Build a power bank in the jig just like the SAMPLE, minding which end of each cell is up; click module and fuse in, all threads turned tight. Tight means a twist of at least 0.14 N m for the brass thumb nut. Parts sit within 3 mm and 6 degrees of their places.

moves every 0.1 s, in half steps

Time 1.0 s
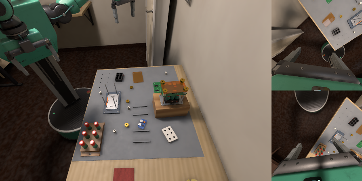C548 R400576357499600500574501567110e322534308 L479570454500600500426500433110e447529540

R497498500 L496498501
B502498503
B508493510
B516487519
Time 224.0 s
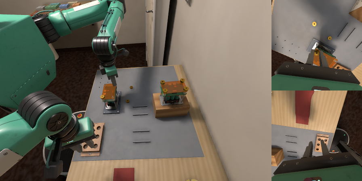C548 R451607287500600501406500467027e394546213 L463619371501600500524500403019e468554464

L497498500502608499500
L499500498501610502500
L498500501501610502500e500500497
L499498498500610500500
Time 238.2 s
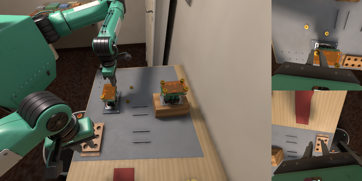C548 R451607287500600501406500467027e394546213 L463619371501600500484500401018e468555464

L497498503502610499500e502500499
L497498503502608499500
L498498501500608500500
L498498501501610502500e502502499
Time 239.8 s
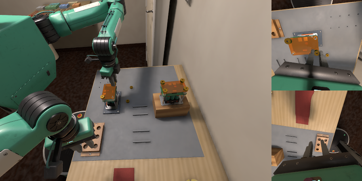C548 R451607287500600501406500467027e394546213 L463620372501600500535500594018e468557464

L498498501500610500500e500498497
L497498500500610500500
L498498501500608500500
L498498501500602500500
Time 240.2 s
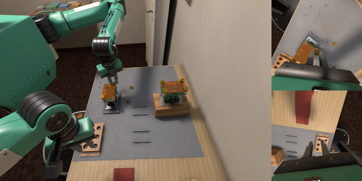C548 R451607287500600501406500467027e394546213 L463620372501600500593499537018e468557464

L498498501500564500500e501496494
hold
hold
hold
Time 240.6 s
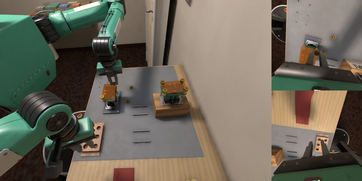C548 R451607287500600501406500467027e394546213 L463620372501600500600499510018e468556464

L498498501500454500510
L498498501500408500509
L498498501500392500500
L497500500500390500500e502498496
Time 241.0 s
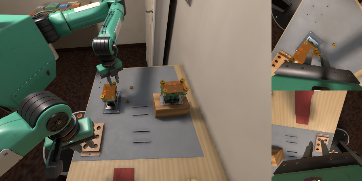C548 R451607287500600501406500467027e394546213 L463619372501600500580499560027e468557464

L497500500499390498500
L498498501499392498500
L498498501500392500500e500496497
L498498501500390500500
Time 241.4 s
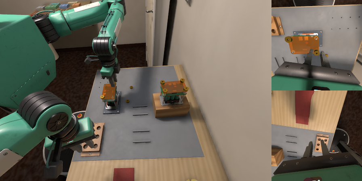C548 R451607287500600501406500467027e394546213 L463620372501600500509500600027e468556464

L497498500500390500500
L498498501500392500500
L498498501499392498500e500494497
L498498501499390498500
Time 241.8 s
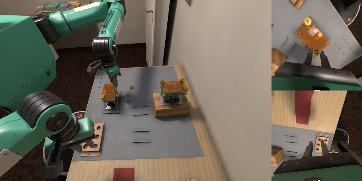C548 R451607287500600501406500467027e394546213 L463620372501600500432501574027e468556464

L497498500500390500500
L498500501500390500500
L500498500500392500500e502498499
L498498501500392500500
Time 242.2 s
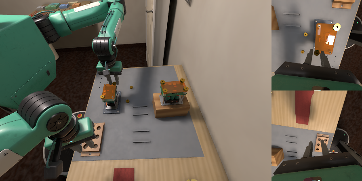C548 R451607287500600501406500467027e394546213 L463620372501600500400501499027e468556464

L497498500499392498500e500494497
L497500500499392498500
L498498501500390500500
L498498501500390500500e502496499
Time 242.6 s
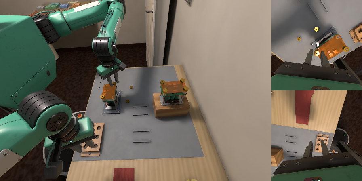C548 R451607287500600501406500467027e394546213 L463620372501600500433501425027e468555464

L498498501499392498500
L498498501499392498500
L498500501497390500500
L498498501497390500500e499496498
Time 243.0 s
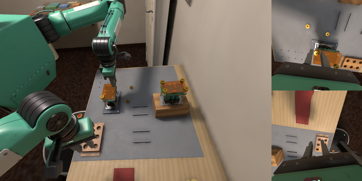C548 R451607287500600501406500467027e394546213 L463620372501600500510500401027e468555464

L498498501500390500500
L497498500500392500500
L497500500499392498500e501500502
L498498501499398498500
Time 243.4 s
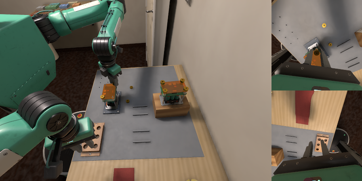C548 R451607287500600501406500467027e394546213 L463620371501600500580499441027e468554464

L498498501500436500500
hold
hold
L498498501500500500473
